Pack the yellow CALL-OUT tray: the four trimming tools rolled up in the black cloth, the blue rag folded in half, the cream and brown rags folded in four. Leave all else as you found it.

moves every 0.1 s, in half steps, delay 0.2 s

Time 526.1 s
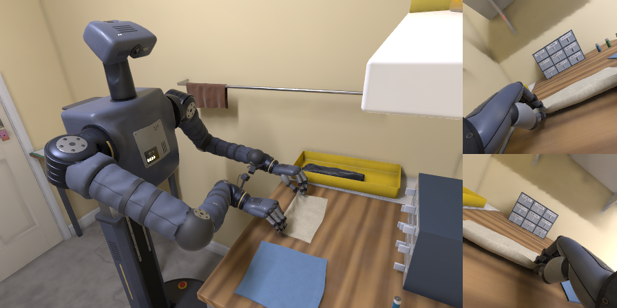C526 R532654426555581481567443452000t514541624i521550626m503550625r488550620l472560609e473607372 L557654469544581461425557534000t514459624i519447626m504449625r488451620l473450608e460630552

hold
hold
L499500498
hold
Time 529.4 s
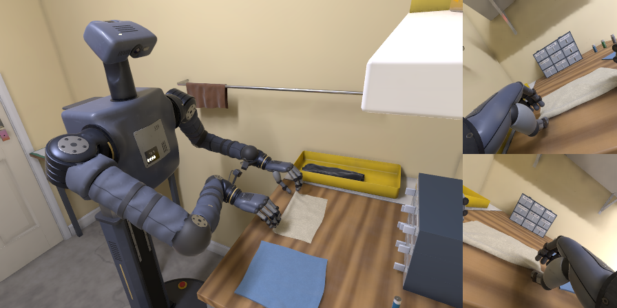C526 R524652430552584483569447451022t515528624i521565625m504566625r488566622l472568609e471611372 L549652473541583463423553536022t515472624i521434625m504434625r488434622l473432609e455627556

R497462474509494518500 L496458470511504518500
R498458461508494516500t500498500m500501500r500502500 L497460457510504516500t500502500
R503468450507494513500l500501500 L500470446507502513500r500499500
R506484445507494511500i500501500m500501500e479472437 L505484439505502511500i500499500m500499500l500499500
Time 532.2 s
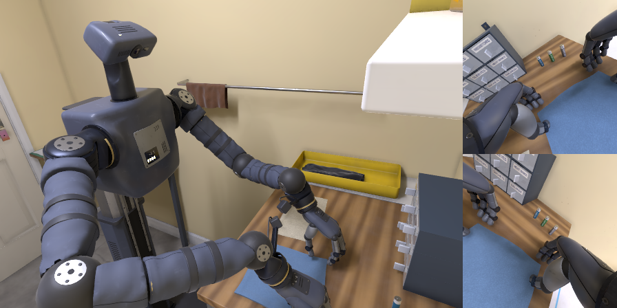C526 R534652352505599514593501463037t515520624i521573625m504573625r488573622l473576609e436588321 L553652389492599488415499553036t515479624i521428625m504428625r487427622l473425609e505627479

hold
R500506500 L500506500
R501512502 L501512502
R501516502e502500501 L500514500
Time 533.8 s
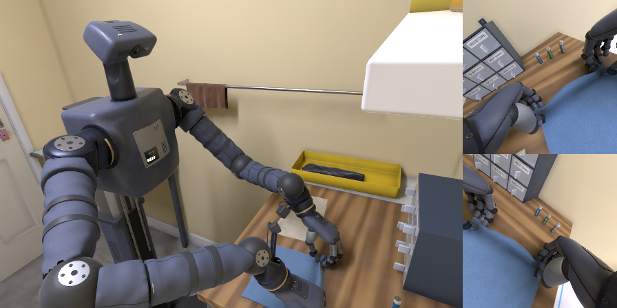C526 R534656352506599513593499463005t517543619i521561623m505566623r488568622l472569609e437589321 L552656389492599488415500553004t517457619i520439623m504436623r488433622l473432609e504629480

Ri500492498m500496500r500494500l500495500 L497504503t500496499r500505500l500504500
R494506502t500505499i500493499m500498500r500495500 L497504503t500498500i500506499m500502500l500503500
R494506502t500506498i499492498m500498500r500496500l500497500 L497504503t500497500m500503500r500503500l500503500
R492506502t500506498m500498500r500496500l500497500 L497504503i500506499
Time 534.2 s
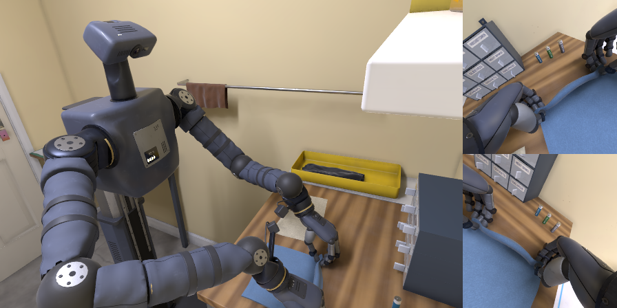C526 R533656352506599513593499463002t517544619i521560624m504560623r488562622l472563609e436589321 L551656390492599488415500553003t516457620i520439624m504439623r488439622l473437609e504629481

Rt500508498i499491498m500497500 L497504503t500493498i500507498m501503499r500502500l500502500
R494506502t501511496i500489497m500496499 L495504503t501489496i500510497m501505499r500503500l500502500
R494506502t501513495i500488496m500495499r500498500l500499500 Lt501487494i500511496m500506498
R494506502t501514494i500487496r500497500l500498500 L496504501t501485493i500513495m500506498
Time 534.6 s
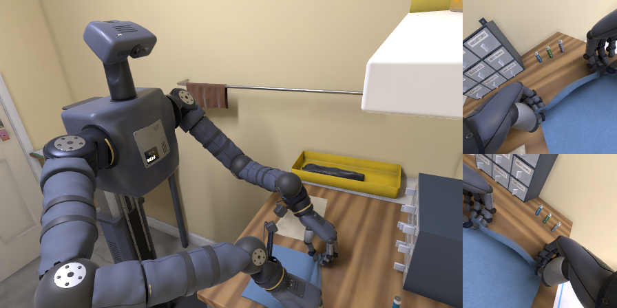C526 R532656353506599513593499463001t517544621i520560625m504559624r488558622l472559609e435589321 L551656390492599488415500553002t517457621i521440625m504440624r488441622l473440609e503629481

R494506502t501515493m500495498 L495504503m500506498r500501500l500501500
R492506502t501516493i499485495m500495498r500498500l500498500 L495504503t501485493i499513496r500501500
Rt501517492m500494498r500498500l500498500 L497504503t501484493i499514496m500506498l500501500
R494506502i499485494 L497504503i499514495m500507498r500501500l500501500
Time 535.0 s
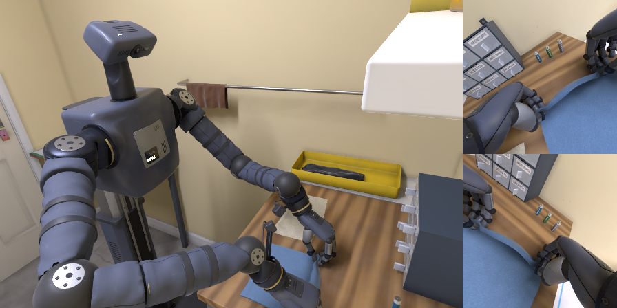C526 R532656353506599514593499463000t517544621i521559625m504557624r488555622l472557609e435590321 L550656391492599487415500553000t517456621i521440624m504441624r488444622l473442609e503630482

R494506502t501518492r500498500l500498500 L497504503i499515495r500502500l500502500
R492506502i500484494m501494498 L495504503t501482492m501507497
Lm501507497
Li499515494m501508497r500501500l500501500
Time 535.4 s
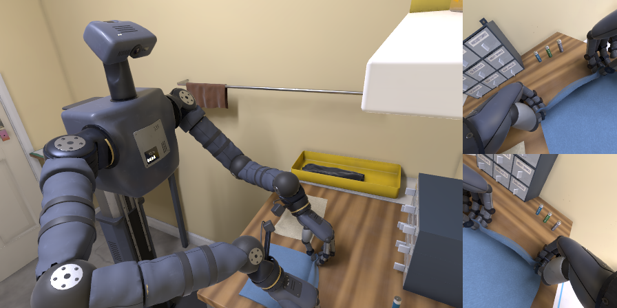C526 R531656353506599514593499463000t517544621i521559625m504557624r488553622l472555609e434590321 L549656391492599487415500553000t517456621i521441625m504442625r488445622l473443609e503630482

Rr500499500 Li499516494r500501500
Rt500518491 Ll500501500
Lt502481491r500501500
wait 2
R497494503 L497494503
R493484504l500499500 L495482503m500508497
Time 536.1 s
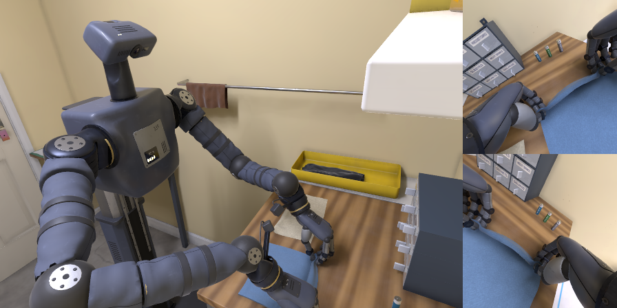C526 R530656353506599514593499463000t518544621i522559625m504556624r488552622l472555609e434590320 L549656391492599487415500553000t517456622i521441625m504442625r488447622l473445609e503630482

R495476503i498483494m500494497 L495476503l500501500
R493474504t499512495i498487495m500496498 L493474504499500498500t501487495i499512496m500506498
R491476504498500499500t498505499i498491498m500498500 L491476506497500497500t500495499i500508498m500504499r500501500e511492512
R489478505499500496500i498491497 L489478507497500497500i500509497e513492517
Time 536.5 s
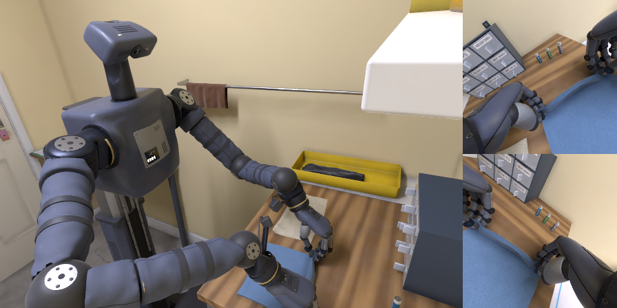C526 R529652354506599514593500463000t518544621i523558626m504556624r488552622l472554609e433588320 L548652392492599488415500553000t517456622i521441626m504442625r488447622l473446609e503630482

R487478505498502494500m500497499r500499500l500499500 L487480507497498497500t500493498m500505498r500501500l499501500e506498515
R484480508498502494500t499507498i499490497 L484480508497498495500r500501500
R482482509498500494500 L482482509495500495500i499509497l500501500
R480484509498500494500 L480484509495500495500
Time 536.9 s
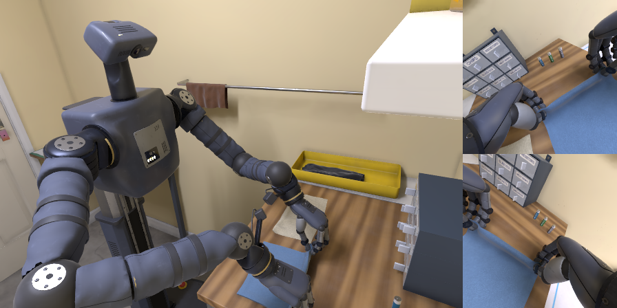C526 R527647355509599512592496462000t517543623i521559626m504556625r488551622l472553609e430587318 L545647393495599485415504552000t517457623i521441626m504443626r488448622l472446609e505629485

R480486509498502492500m500496498r500499500l500499500 L480486511496498493500
R480488511497502490500 L480488511494498493500
R478490512497502488500e480500495 L480492511494498491500
R476492512497502488500t499508497e480500495 L478492512493498489500
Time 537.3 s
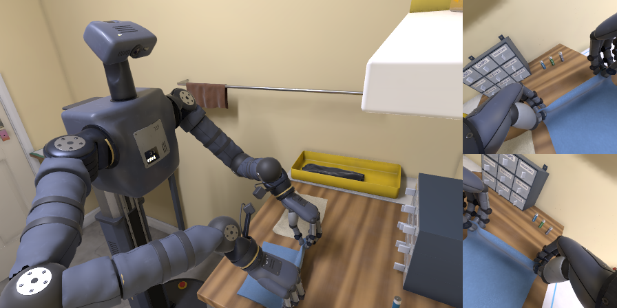C526 R523644357515598511592490461000t517543623i521559626m504556625r488550622l473552609e426587317 L541644395500598481414510551000t516457623i521441626m504443626r488449622l473447609e503631489

R474494511497502488500 L476494512491498490500
R474496513496502486500 L476494512491498490500
R476498512496502486500 L474498513491498490500
R476502512495502487500 L476502512491498488500
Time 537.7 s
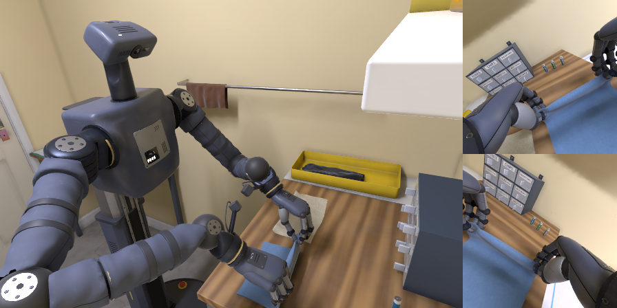C526 R518642360524597508590481460000t517543623i521559626m504556625r488550622l473552609e421587316 L537642398508597475415519549000t516457623i521441626m504443626r488449622l473447609e500634493

R476506512494502485500 L476508512491496488500
R474510513496502485500 L476510512491496488500
R474512511496504485500 L476512512490498486500
R476512512496504485500 L476512512490498486500
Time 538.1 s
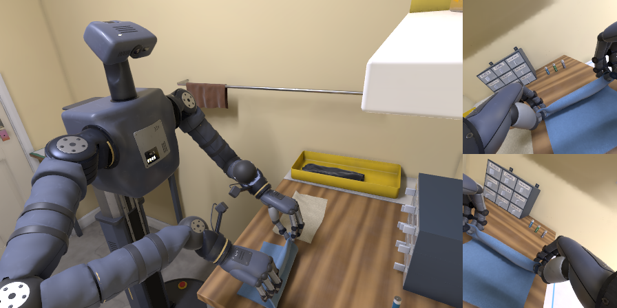C526 R513643362535594504586470460000t517543623i521559626m504556625r488550622l473552609e416591316 L532643400517594469416530545000t516457623i521441626m504443626r488449622l473447609e495638499

R480514511496502485500 L478514512491498488500
R482514509496502486500 L480514511491498490500
R482516509497502488500 L482516511494496491500e476508525
R482518509497502490500i499489496 L484518508494496491500
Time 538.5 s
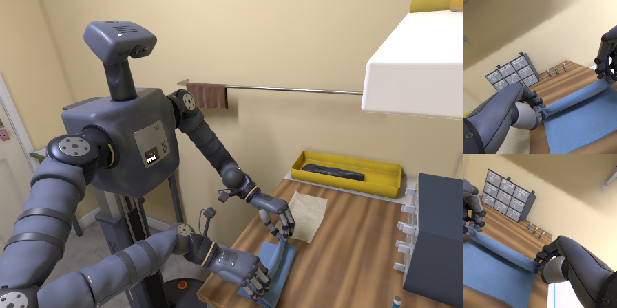C526 R508645364546589501581459459000t517544623i521559627m504556625r488550622l473552609e412596317 L527645402527589463419542541000t516457623i521441626m504442626r488449622l473447609e487642505

R482522509497502490500 L486520508492498492500
R484522508497502490500 L484522508492498494500
R491512504498502492500e499510504 L489514505497498495500
hold
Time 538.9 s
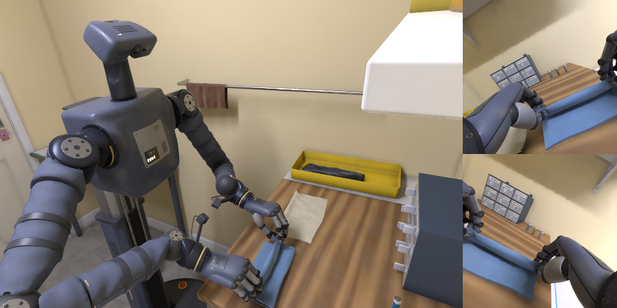C526 R505649366552585498577452458000t517544623i521559626m504556625r488550622l473552609e409600318 L524649404533585458421549537000t516457623i521441626m504442626r488449622l473447609e481644510

R502500499 L502500499
hold
hold
hold
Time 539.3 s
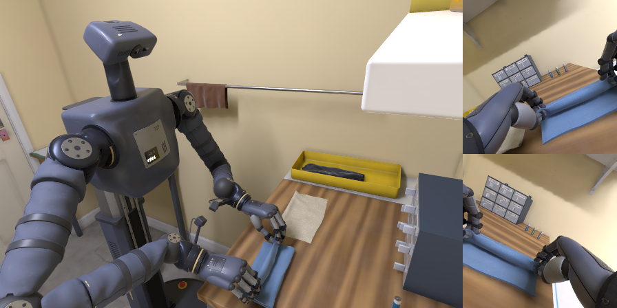C526 R504650367555584497575449458000t517544623i521559626m504556625r488550622l473552609e408601318 L523650404535584458421550536000t516457623i521441626m504442626r488449622l473447609e479645511

hold
R501500502
hold
hold
hold
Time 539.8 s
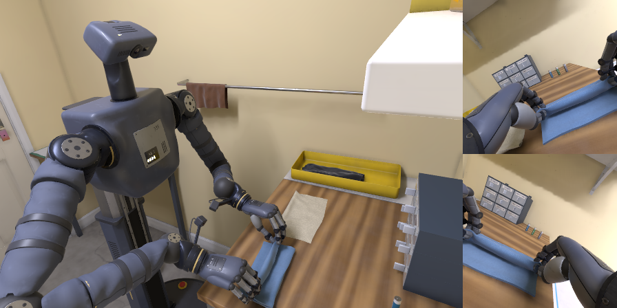C526 R504650367555584497576450458000t517544623i521559626m504556625r488550622l473552609e409601318 L523650404535584458421550536000t516457623i521441626m504442626r488449622l473447609e479645511

R495502503499500498500 L495502503498500499500
R489504505 L489504507497500497500
R487506505499502496500 L487506507
R489506505 L489506507499500496500
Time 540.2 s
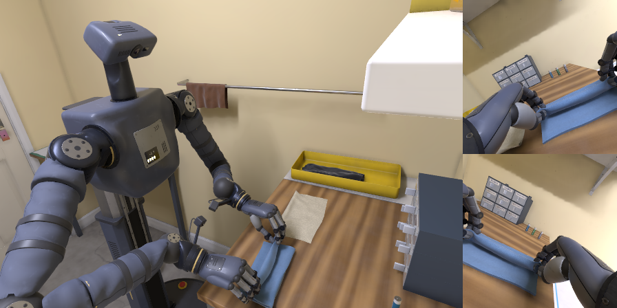C526 R503651367555583497575449458000t517544623i521559626m504556625r488550622l473552609e408602319 L522651405535583457422551535000t516457623i521441626m504442626r488449622l473447609e478645512

R491508506497500497500 L491508506
R491508506497500497500 L491510504498498499500
R491510504 L491510504497498497500
R493508504499500498500 L491508504
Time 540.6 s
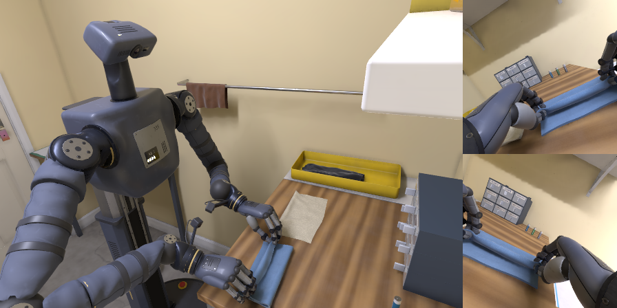C526 R501652368557582495574446459000t517544623i521559626m504556625r488550622l473552609e407604319 L520652406537582457423553535000t516457623i521441626m504442626r488449622l473447609e476646514

R497504503 L495506503
hold
hold
L500500500
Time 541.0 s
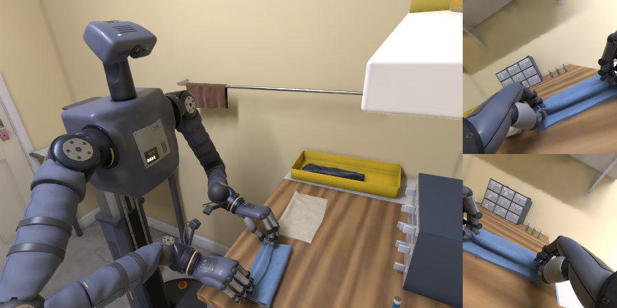C526 R500653369558581495573445459000t517544623i521559626m504556625r488550622l473552609e407605320 L519654407539581456423555534000t516457623i521441626m504442626r488449622l473447609e473646515

hold
Rt499504499i499491497m501497499r500502500l500502500 L500498500t500496499i500508498m501504498r500499500l500499500
R501498498t498496501i500497498m501501500r500506500l500505500 L504496499t499503501i500503499m500501499r500494500l499494500
R503496497t498492502i500500499m500503500r500508500l500506500 L506496498t499508501i500500499m500499499r500492500l500494500
R505496497t498491501i500501499m500504500r500508500l500505500 L504496499t498509501i499498499m500497499r500492500l499492500
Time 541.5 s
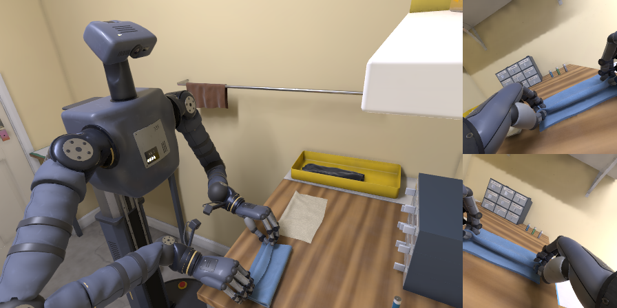C526 R500653369558581495573445459000t517543623i521559626m504556625r488551621l473553609e407605320 L519653407538581456423555534001t516458623i522441626m504442626r488448622l473446609e473646515

R505496497t499491501i500504500m500505500r500507500l500506500 L504496499t499509501i499496500m500495500r500494500l500493500
R504496499t499495500m500503500l500506500 L504496499i500496500r500495500l500494500
R504496499t500496500i500504500m500504500r500504500l500507500 L504498499t500504500i500496500m500496500r500496500l500496500
R504496499t500497500i500503500m500503500r500503500l500505500 L503496497t500503500i500497500m500497500r500496500l500496500
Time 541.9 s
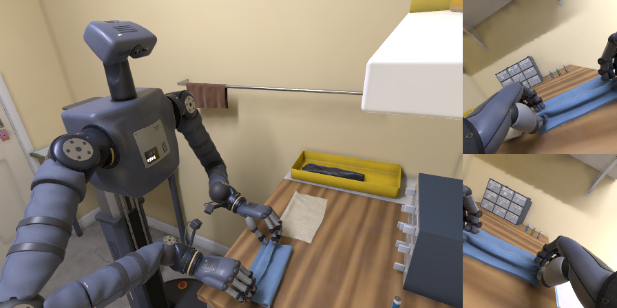C526 R501653368558581495573445459013t515532625i521560625m504561625r488561621l473561609e407604320 L520653407539581456423555534014t515468624i521439625m504439625r488439622l472437609e474646515

R503496497t500496500i500504500m500504500r500504500l500505500 L503496497t500503500i500496500m500497500r500496500l500496500
R503496497i500503500 L504496499m500498500
Ll500499500
hold
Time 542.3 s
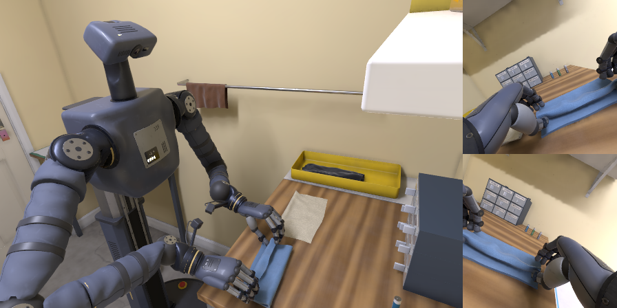C526 R502652368558581495573445459022t515528624i521565625m504565625r488565621l473568609e407604320 L521652406538581456423555534022t515472624i521435625m504435625r488434622l473432609e474646514

hold
R503498503505498511500t500498500i500502500m500502500r500502500l500502500 L503500495507502511500t500502500i500499500m500498500r500499500l500499500
R505498505508496523500t500497500i500503500m500503500r500503500l500503500 L504500491513504519500t500503500i500497500m500497500r500497500l500497500
R505500505508494529500m500503500r500503500 L504498491516506523500m500497500e543488474
R502500506508494529500t500497500i500503500m500503500r500503500l499503500 L502500493519506524500t500503500i500497500m500497500r500497500l500497500
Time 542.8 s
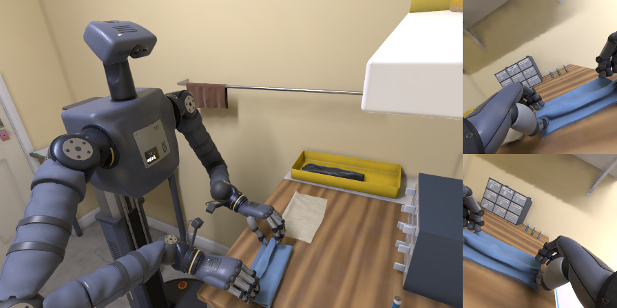C526 R502652368555583497575448458025t515527624i521566625m504566625r488567621l473569609e408603319 L521652406536583457422552535024t515473624i521433625m504434625r488433622l473431609e476646513

R501500502510494529500e518470491 L501500496519506524500
R500502500509494527500t501498500i500502500m500502500r500502500 L499502498519506524500t500502500i500498500m500498500r500498500l500498500
R498504501509496525500l500501500 L499502502516506523500i500499500
R496504501506496523500 L497504503515506519500
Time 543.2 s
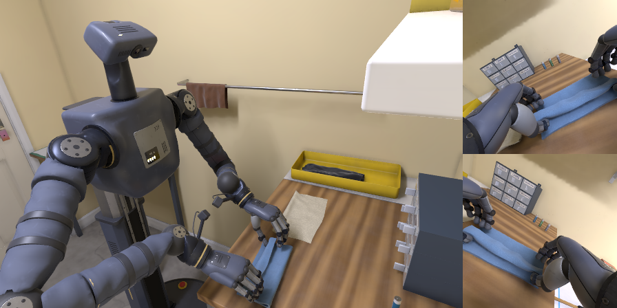C526 R502652369536593504586468459032t514524624i521570625m504570625r488571621l472573609e411598317 L521652405518593468416532544031t514476624i521430625m504430625r488429622l473427609e485643507

R491502506505496519500 L491504504512504515500
R486502510504498515500 L486502508509502512500
R482502511501498510500 L484500510508502506500
R482500511500498506500 L484500510505502503500
